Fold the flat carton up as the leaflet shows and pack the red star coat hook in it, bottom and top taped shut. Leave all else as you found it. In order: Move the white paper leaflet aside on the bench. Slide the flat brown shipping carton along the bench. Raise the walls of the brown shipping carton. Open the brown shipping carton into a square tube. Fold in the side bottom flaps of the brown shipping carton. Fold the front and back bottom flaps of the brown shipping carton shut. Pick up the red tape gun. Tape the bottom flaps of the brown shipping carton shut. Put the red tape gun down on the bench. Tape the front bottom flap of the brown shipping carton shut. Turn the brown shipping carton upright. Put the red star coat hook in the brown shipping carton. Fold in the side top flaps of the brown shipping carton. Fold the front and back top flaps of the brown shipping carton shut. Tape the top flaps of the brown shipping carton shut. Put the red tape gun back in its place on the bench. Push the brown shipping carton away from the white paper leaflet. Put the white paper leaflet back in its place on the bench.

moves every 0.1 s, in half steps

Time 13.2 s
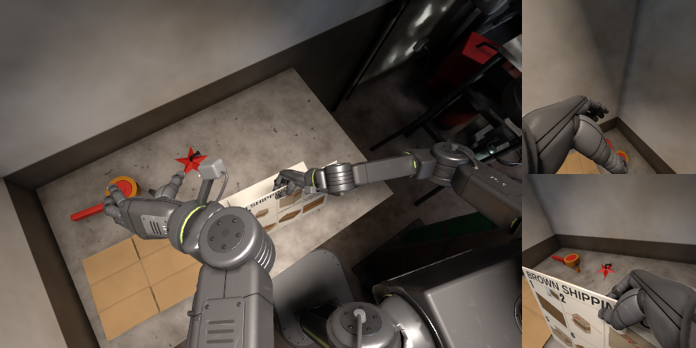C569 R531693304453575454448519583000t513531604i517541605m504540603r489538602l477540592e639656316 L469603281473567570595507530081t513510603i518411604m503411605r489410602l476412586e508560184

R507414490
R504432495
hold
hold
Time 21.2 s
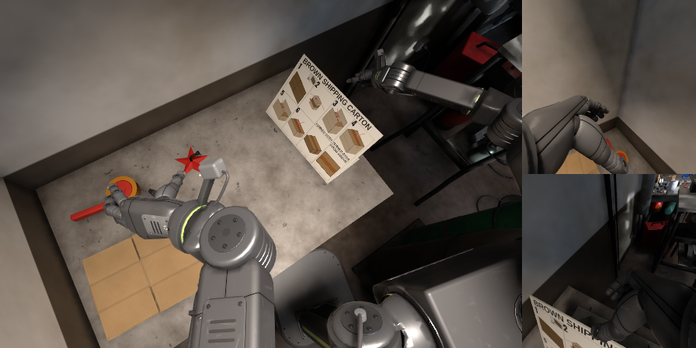C569 R599687407437572529569536563048t513509605i518570605m504569605r489570602l477572592e664626329 L469603281473567569595507530081t513510603i518411604m503411605r489410602l476412586e508560184

hold
hold
Lt515493502i501494498m500497500
Lt540468497i502483491m500486497r499494498l499499499
Lt550442483i503476485m500477493r498483492l497495497
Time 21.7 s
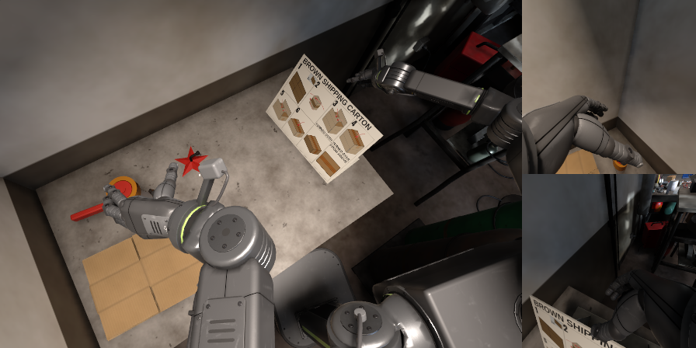C569 R599687407437572529569536563048t513509605i518570605m504569605r489570602l477572592e664626329 L469603281473567569595507530080t539495605i519402600m503402604r489407601l476412586e508560184

Lt533424466i504474480m500471487r497478488l493490492
Lt502430462i503482484m500477487r497477484l492487488
Lt485454473r498487491l493487487
Lm500492492r499492493l496492492
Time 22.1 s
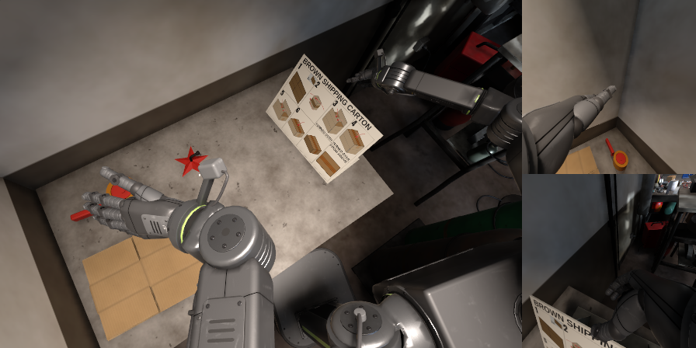C569 R599687407437572529569536563048t513509605i518570605m504569605r489570602l477572592e664626329 L469603281473567569595507530027t555418565i522382585m503375590r486382586l468399575e508560184

Lt489493498r499495495
Lt494496499l499499498
Rt513506500i501509500m500504500r500501500
Rt536526494i502524495m500515501r499510500l499502499
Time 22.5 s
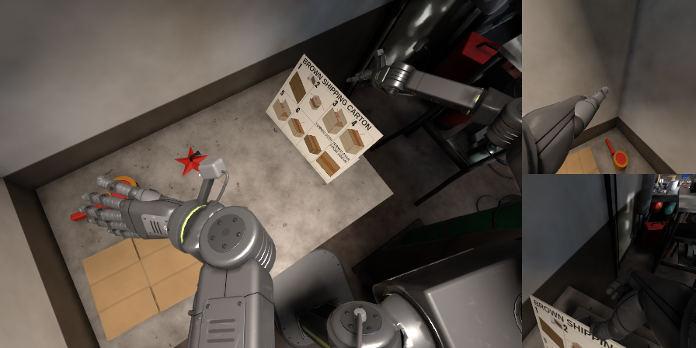C569 R599687407437572529569536563049t519511605i518574605m504571606r489571602l477572592e664626329 L469603281473567569595507530024t547413563i522382584m503372586r485378582l467397572e508560184

Rt546546481i503537487m500535497r498528496l497508497
Rt533559466i504541477m500547487r497536491l492522489
Rt501558462i503526484m500539484r497539482l491527482
Rt489538473r498526483l493520486
